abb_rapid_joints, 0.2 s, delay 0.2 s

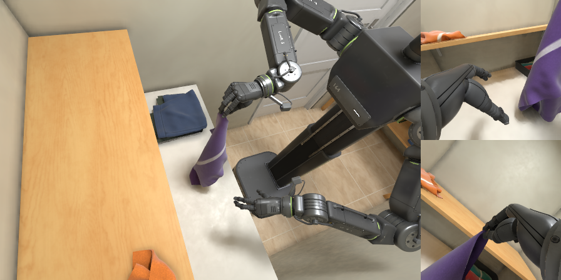R joints 108 30 -110 116 18 -74 104, 598 -37 527, 65 6 -76, 76 7 65, 0, tips 13 32 105, 21 43 106, 6 43 107, -8 36 47, -18 35 43. L joints 18 47 -29 110 43 -39 50, 547 176 312, 21 -57 -79, -98 -7 -21, 81, tips 13 11 103, 20 -89 104, 6 -89 106, -9 -34 56, -18 -33 51. Torso joints 941. Base. Camera 809 244 980, -27 -40 -87, -93 33 14
T_ROB_R: MoveAbsJ [108.1,30.1,-110.2,115.7,18.3,-73.7,103.5], vmax, fine, tool0;
T_ROB_R: g_MoveTo 0.0;
T_ROB_R: Set_thumb [12.9,32.4,105.1];
T_ROB_R: Set_index [21.0,42.9,105.8];
T_ROB_R: Set_middle [5.5,43.2,107.2];
T_ROB_R: Set_ring [-8.4,35.9,47.0];
T_ROB_R: Set_little [-18.5,35.1,42.8];
T_ROB_L: MoveAbsJ [17.8,47.2,-29.0,109.7,42.8,-39.2,50.0], vmax, fine, tool0;
T_ROB_L: g_MoveTo 80.6;
T_ROB_L: Set_thumb [12.8,10.9,103.1];
T_ROB_L: Set_index [19.6,-88.7,104.4];
T_ROB_L: Set_middle [5.6,-89.5,105.5];
T_ROB_L: Set_ring [-8.7,-33.7,56.1];
T_ROB_L: Set_little [-18.3,-33.1,50.6];
Set_torso [940.8];
Set_base [0.0,0.0,0.0];

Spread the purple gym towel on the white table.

T_ROB_R: MoveAbsJ [108.2,30.0,-110.3,115.8,18.3,-73.7,103.6], vmax, fine, tool0;
T_ROB_R: Set_thumb [19.1,75.3,75.5];
T_ROB_R: Set_index [12.5,19.4,92.5];
T_ROB_R: Set_middle [2.4,19.4,89.9];
T_ROB_R: Set_ring [-8.4,35.4,47.3];
T_ROB_R: Set_little [-18.2,35.1,42.8];
T_ROB_L: MoveAbsJ [17.7,47.3,-29.0,109.8,42.9,-39.1,49.9], vmax, fine, tool0;
T_ROB_L: Set_thumb [12.9,10.9,103.2];
T_ROB_L: Set_index [19.7,-88.7,104.4];
T_ROB_L: Set_middle [5.7,-89.3,105.6];
T_ROB_L: Set_ring [-8.8,-33.7,56.0];
T_ROB_L: Set_little [-17.8,-32.6,51.1];
Set_torso [945.1];
Set_base [0.1,0.0,0.0];
